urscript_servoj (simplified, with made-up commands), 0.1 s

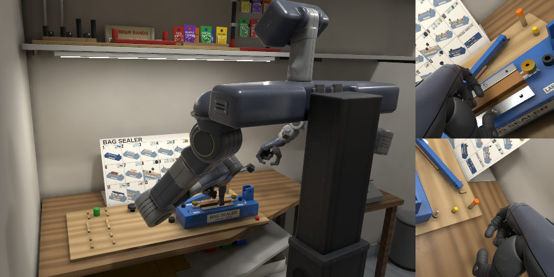R joints 79 73 -88 97 84 -57 -18, 485 -317 179, 1 0 -100, 85 53 1, 10, tips 17 30 107, 18 65 108, 7 44 74, -10 40 66, -22 39 60. L joints 24 39 -92 106 1 -85 71, 425 -18 92, 9 -4 -100, -99 10 -9, 16, tips 17 -25 107, 17 -68 108, 6 -43 74, -10 -40 66, -22 -39 59. Torso joints 648. Base. Camera -609 642 657, 83 -49 -25, -50 -86 3
right: servoj([1.3873, 1.2828, -1.5440, 1.7002, 1.4732, -1.0031, -0.3093])
right: rq_move(229)
right: set_thumb([0.017, 0.030, 0.107])
right: set_index([0.018, 0.065, 0.108])
right: set_middle([0.007, 0.044, 0.074])
right: set_ring([-0.010, 0.040, 0.066])
right: set_little([-0.022, 0.039, 0.060])
left: servoj([0.4135, 0.6892, -1.6108, 1.8489, 0.0135, -1.4919, 1.2395])
left: rq_move(213)
left: set_thumb([0.017, -0.025, 0.107])
left: set_index([0.017, -0.068, 0.108])
left: set_middle([0.006, -0.043, 0.074])
left: set_ring([-0.010, -0.040, 0.066])
left: set_little([-0.022, -0.039, 0.059])
set_torso([0.648])
set_base([0.000, 0.000, 0.0000])

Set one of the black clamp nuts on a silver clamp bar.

right: servoj([1.3862, 1.2829, -1.5444, 1.7003, 1.4721, -1.0029, -0.3079])
right: rq_move(228)
right: set_thumb([0.017, 0.029, 0.107])
right: set_index([0.017, 0.064, 0.108])
right: set_middle([0.006, 0.044, 0.074])
right: set_ring([-0.010, 0.040, 0.065])
right: set_little([-0.021, 0.039, 0.060])
left: servoj([0.4701, 0.7592, -1.5610, 1.8449, 0.1231, -1.4648, 1.1624])
left: rq_move(212)
left: set_index([0.017, -0.069, 0.108])
left: set_little([-0.021, -0.039, 0.058])
set_base([0.000, 0.000, -0.0002])
